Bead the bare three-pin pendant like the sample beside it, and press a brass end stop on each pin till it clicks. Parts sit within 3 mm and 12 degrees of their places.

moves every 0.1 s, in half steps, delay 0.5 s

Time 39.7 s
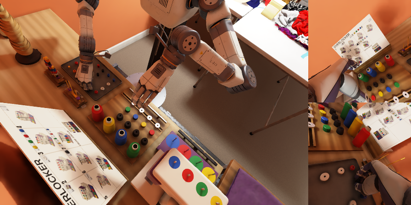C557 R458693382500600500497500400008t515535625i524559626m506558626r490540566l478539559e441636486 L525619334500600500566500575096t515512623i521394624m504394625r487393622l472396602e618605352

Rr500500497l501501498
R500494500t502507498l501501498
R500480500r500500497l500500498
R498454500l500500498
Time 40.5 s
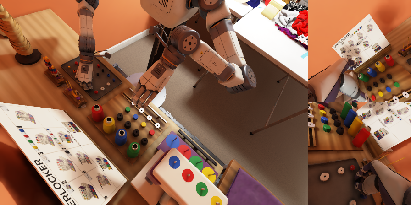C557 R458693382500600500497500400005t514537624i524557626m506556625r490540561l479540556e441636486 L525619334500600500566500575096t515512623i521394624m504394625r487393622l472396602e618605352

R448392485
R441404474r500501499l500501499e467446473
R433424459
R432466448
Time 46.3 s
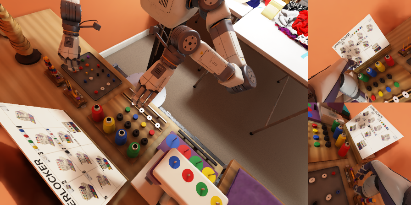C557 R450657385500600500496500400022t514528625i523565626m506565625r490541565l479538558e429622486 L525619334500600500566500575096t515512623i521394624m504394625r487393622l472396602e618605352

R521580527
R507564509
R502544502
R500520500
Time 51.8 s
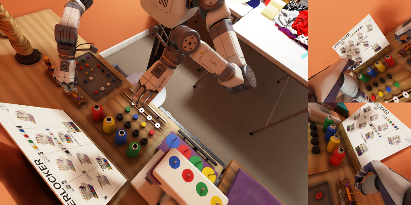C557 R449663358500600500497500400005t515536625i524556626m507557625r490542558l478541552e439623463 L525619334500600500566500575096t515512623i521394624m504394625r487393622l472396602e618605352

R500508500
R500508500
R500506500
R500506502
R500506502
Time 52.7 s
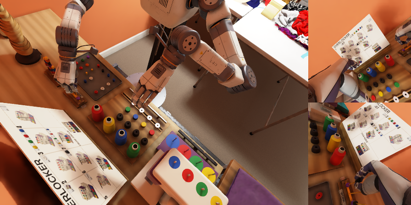C557 R449665358500600500497500400005t515536625i524556626m507557625r490542558l478541552e439624463 L525619334500600500566500575096t515512623i521394624m504394625r487393622l472396602e618605352

hold
hold
hold
hold
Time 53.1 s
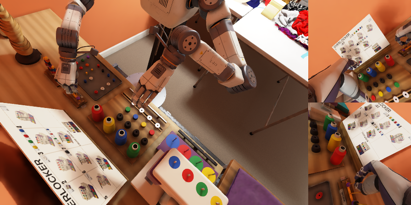C557 R449667358500600500497500400005t515536625i524556626m507557625r490542558l478541552e440624464 L525619334500600500566500575096t515512623i521394624m504394625r487393622l472396602e618605352

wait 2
R500502500
R500514500
R500528500
R500548500e506510503
R500560500
R500556502
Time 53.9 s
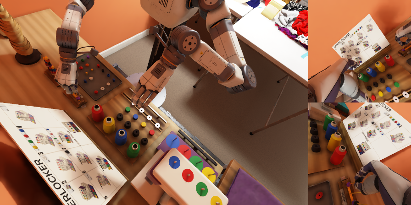C557 R449667358500600500497500400005t515536625i524556626m507557625r490542558l478541552e440624464 L525619334500600500566500575096t515512623i521394624m504394625r487393622l472396602e618605352

R500542502
R500524500
hold
hold
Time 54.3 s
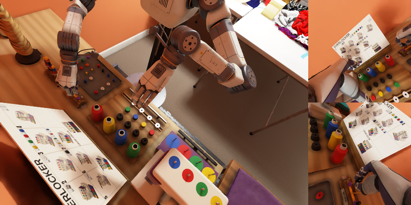C557 R449671358500600500497500400005t515536625i524556626m507557625r490542558l478541552e441626464 L525619334500600500566500575096t515512623i521394624m504394625r487393622l472396602e618605352

hold
Rt501506498i499495498m499498499
R498496500t500502500i500498500m500499500
R498490500t500499500i500501500m500501500
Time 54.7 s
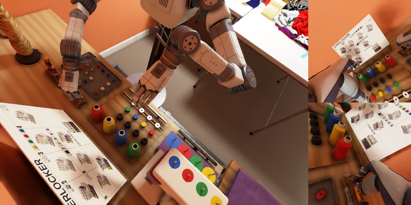C557 R449681358500600500497500400005t515536625i524556626m507557625r490542558l478541552e443628464 L525619334500600500566500575096t515512623i521394624m504394625r487393622l472396602e618605352

R500478500t500497500i499503500m501503500
R500458500t500495500i500505500m500505500
R500436500t500490500i501513499m500513500r500498503l500500502
R500416500t500492500i500511499m500509500r500499505l501498505
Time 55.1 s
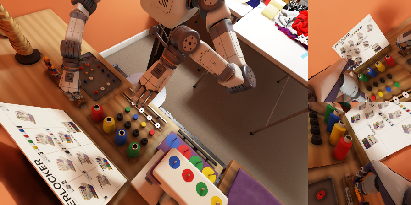C557 R449681358500600500497500400005t515536625i524556626m506557625r490542558l478541552e443628464 L525619334500600500566500575096t515512623i521394624m504394625r487393622l472396602e618605352

R500408500t500496499i499506499m500504500
R500410500i499500500r500500503l500500503
R500422500r500500502l500500502
R500444500r500500502
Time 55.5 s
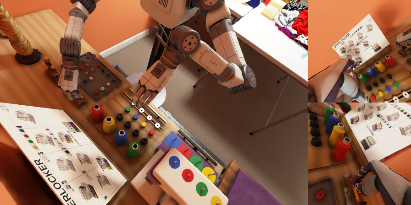C557 R449677358500600500497500400012t515533625i524559626m507560625r490542558l478541552e442627464 L525620334500600500566500575096t515512623i521394624m504394625r487393622l472396602e618605352

R500466500r500500502l501499502
R500484500
Rr500499501
hold
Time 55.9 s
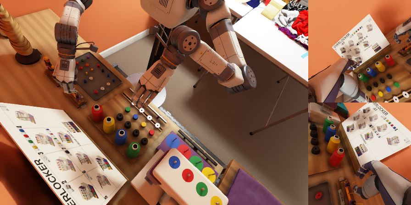C557 R449662358500600500497500400028t515526625i524569625m507568625r490541563l479540557e438622463 L525619334500600500566500575096t515512623i521394624m504394625r487393622l472396602e618605352

hold
Rt500499500i500502500m500499500
R500500500t500491502i499511502m499491494
Rt500478502i497524502m498481478
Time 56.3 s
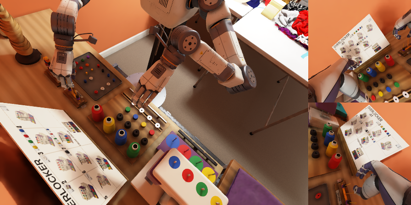C557 R449652358500600500497500400027t515526624i524568626m507568625r490541565l479539559e436619462 L525619334500600500566500575096t515512623i521394624m504394625r487393622l472396602e618605352

Rt500468500i496530499m499480463
Rt500472497i493525496m501489462
Rm501495474
Rt500493498i496505498m500499489
Rm500499495
hold
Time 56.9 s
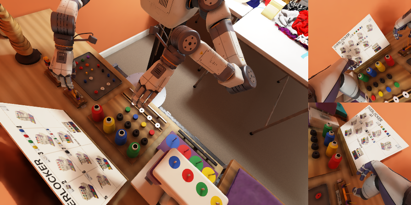C557 R449652358500600500497500400037t515516626i523581628m505556616r490540566l479539560e436619462 L525619334500600500566500575096t515512623i521394624m504394625r487393622l472396602e618605352

hold
R509500509t500511501i500489501
R517500521
R529502536t500513500i500487499e490508527
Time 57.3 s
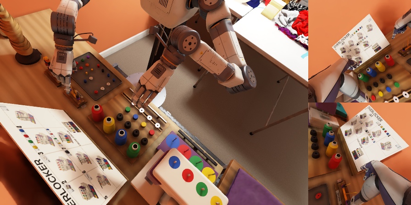C557 R449652358500600500497500400070t515489623i516604624m506544577r490540566l479539560e436619462 L525619334500600500566500575096t515512623i521394624m504394625r487393622l472396602e618605352

R534504547t500510496i500487489
R533514555t500512489i501486483
R523526556t501512484i501489486
R511538554t501510487i501490493
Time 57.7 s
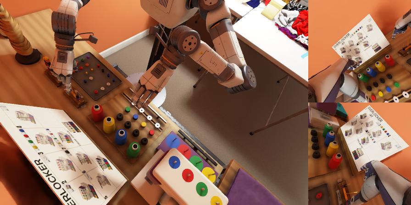C557 R450652359500600500497500400062t515494624i515598625m506544574r490540566l479539560e436619462 L525620334500600500566500575096t515512623i521394624m504394625r487393622l472396602e618605352

R503544553t501512492i501490498
R497546552500496500500t501510497i501495499
R497544552500492500500t500504499i500496500
R497544552500486500500i500498500
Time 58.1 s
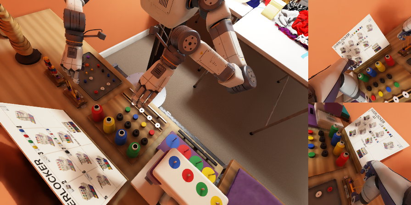C557 R456653368500600500497500400036t515510617i516579611m506544574r490540566l479539560e434621469 L525619334500600500566500575096t515512623i521394624m504394625r487393622l472396602e618605352

R497546552500482500500t500499500
R497546552500480498500t500501500
R497548550500478498500i500497499m500500499r500500499l500500499
R498548546500478500500t500503500i500499500m501500500r500501500l500501500
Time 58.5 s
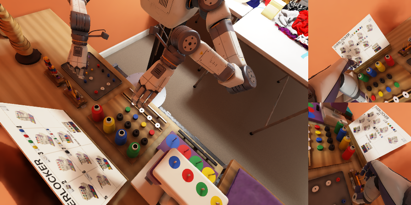C557 R457661377500600500497500400019t517523606i517570607m506544574r490540566l479539560e433626480 L525619334500600500566500575096t515512623i521394624m504394625r487393622l472396602e618605352

R499554540500480500500i500498499m500500499l500500499
R498560526500480500500i500501500m500500501r500500501l500500501
R498564514500480500500
R497554504500484500500i500501501
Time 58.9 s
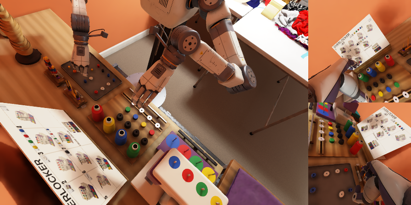C557 R456670388500600500508500400017t517523606i517568608m506544574r490540566l479539560e432627491 L525619334500600500566500575096t515512623i521394624m504394625r487393622l472396602e618605352

R500540502500488500500
R500522500
hold
hold
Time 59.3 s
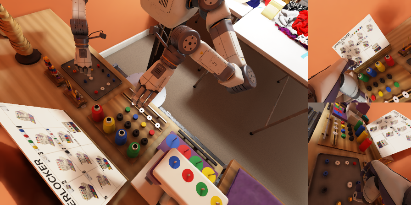C557 R456682396500600500524500403014t517526606i517567607m506543574r490540566l478539560e432628499 L525619334500600500566500575096t515512623i521394624m504394625r487393622l472396602e618605352

hold
R500518500
R502534500
R502544502
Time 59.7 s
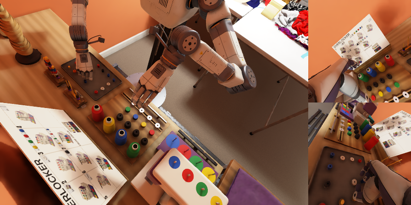C557 R456689396500600500531500405014t517527606i517568608m506543575r490540566l478539560e433629498 L525619334500600500566500575096t515512623i521394624m504394625r487393622l472396602e618605352

R500538500
R500530500
R500518500
R500508500
hold
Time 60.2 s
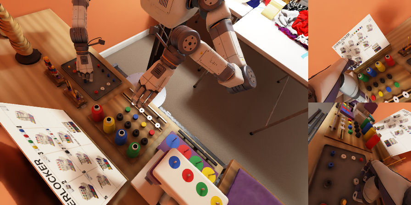C557 R456693396500600500531500405014t517527606i517568608m506543575r490540566l478539560e434630498 L525619334500600500566500575096t515512623i521394624m504394625r487393622l472396602e618605352

hold
hold
Rt501505500i500495500
hold
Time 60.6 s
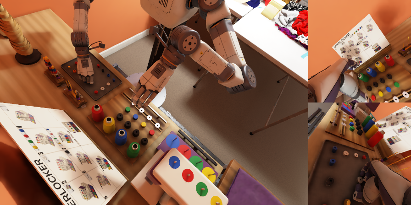C557 R456698396500600500531500405014t517527606i518567608m506543575r490540566l478539560e435632498 L525619334500600500566500575096t515512623i521394624m504394625r487393622l472396602e618605352

hold
Ri500496501
Rt500501500i500496501
Rt500498499i500499499m500500499r500500499l501500499
Rt500500499i500499499m500500497r500500497l501500497
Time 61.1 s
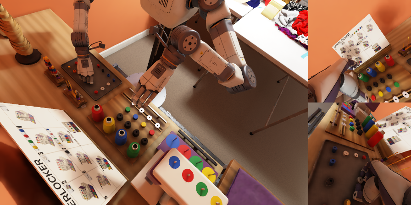C557 R456698396500600500531500405010t517529606i518565607m506543574r490540566l478539560e435632498 L525619334500600500566500575096t515512623i521394624m504394625r487393622l472396602e618605352

Rt500502499i500497499
R500496500t500504499m500500497r500500497l500500497
R500484500m500500497r500500497
R498460500500502500500m500500497l500501498e486482502
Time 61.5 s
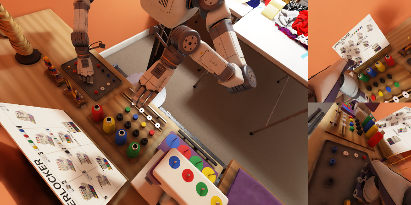C557 R456698396500600499531500405007t517531607i518562608m506543574r490540566l478539560e435632498 L525619334500600500566500575096t515512623i521394624m504394625r487393622l472396602e618605352

R498430498500506500500m500500497r500501498
R496410487500512500500l500501499
R494402467500520500500
R489402448500526500500
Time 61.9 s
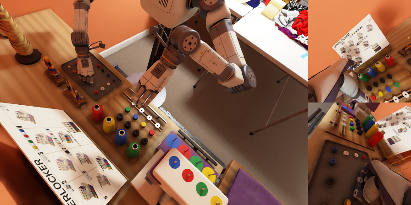C557 R456698396500600500531500405006t517531606i518561608m506543571r490540563l479539556e435632498 L525619334500600500566500575096t515512623i521394624m504394625r487393622l472396602e618605352

R487408436500528498500
R485410429500528498500
R483410429500528500500
R478416426500524502500
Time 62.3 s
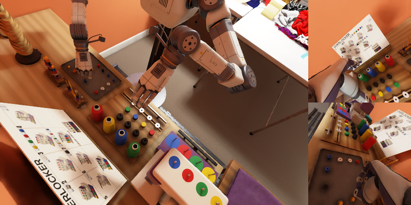C557 R456686395500600500527500404006t517532606i518561608m506544568r490541561l479540555e432628498 L525619334500600500566500575096t515512623i521394624m504394625r487393622l472396602e618605352

R466428423500516500500
R460462424500508500500t501501500r500501499
R455502433
R462532452
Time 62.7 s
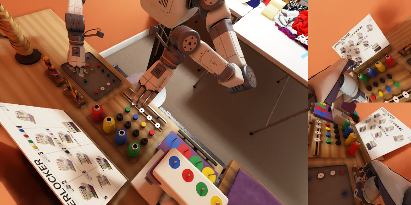C557 R453665382501600500507500400006t517532606i518562608m506543567r490541560l478541555e431626488 L525620334500600500566500575096t515512623i521394624m504394625r487393622l472396602e618605352

R477538477
R493528493
R500514502
Re496496501
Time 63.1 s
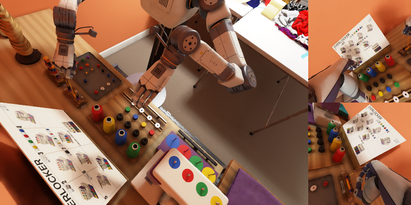C557 R446654367500600500497500400006t518532606i518562608m506543567r490541560l478541555e432620473 L525619334500600500566500575096t515512623i521394624m504394625r487393622l472396602e618605352

hold
hold
hold
R500502500
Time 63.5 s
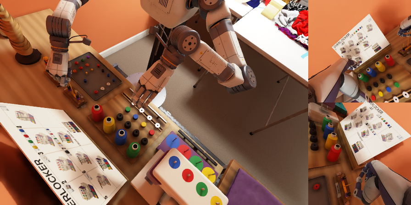C557 R442660363500600500497500400006t518532607i518561608m506543567r490542560l478541555e434621469 L525619334500600500566500575096t515512623i521394624m504394625r487393622l472396602e618605352

R500506500t499501499i501496498
R500508500
R500508500
R500508500
R500508500
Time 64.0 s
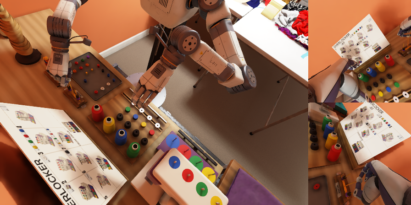C557 R442660363500600500497500400006t518532607i518561608m506543567r490542560l478541555e434620469 L525620334500600500566500575096t515512623i521394624m504394625r487393622l472396602e618605352

R500506500
R500506500
R500508500
R500508500
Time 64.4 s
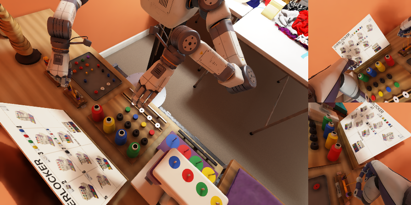C557 R442661363500600499497499400006t518532606i518561608m506543567r490542560l478541555e434621469 L525619334500600500566500575096t515512623i521394624m504394625r487393622l472396602e618605352

hold
R500502500
hold
hold
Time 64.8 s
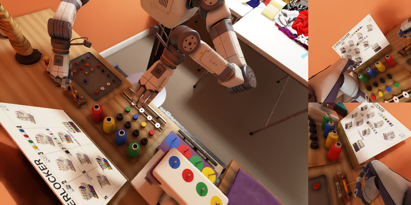C557 R442663363500600500497500400006t518532606i518561608m506543567r490542560l478541555e434621469 L525619334500600500566500575096t515512623i521394624m504394625r487393622l472396602e618605352

hold
R500510500
R500522500
R500540502
R500552500
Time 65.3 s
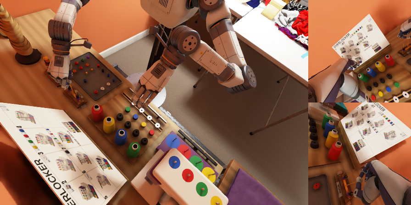C557 R442664363500600500497500400006t518532606i518561608m506543567r490542560l478541555e435622469 L525619334500600500566500575096t515512623i521394624m504394625r487393622l472396602e618605352

R502560500
R502560500
R500546500
R500534500
R500518500
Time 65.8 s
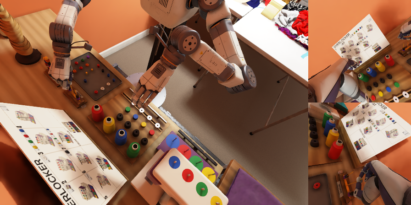C557 R442668363500600500497500400006t518532606i518561608m506543567r490542560l478541555e436623469 L525619334500600500566500575096t515512623i521394624m504394625r487393622l472396602e618605352

hold
hold
Ri500497499
R498500502t500501500i500499500
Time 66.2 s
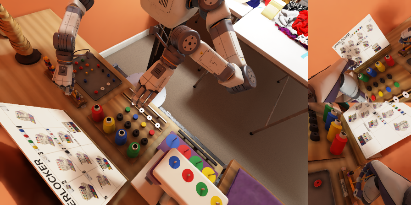C557 R442679363500600500497500400006t518532606i518561608m506543567r490542560l478541555e439627470 L525619334500600500566500575096t515512623i521394624m504394625r487393622l472396602e618605352

Rt500499500i500501500
R498498500t500496500i500503500
R500500500t500494500i500505500
Ri499505499m500500503r500500502l500500502
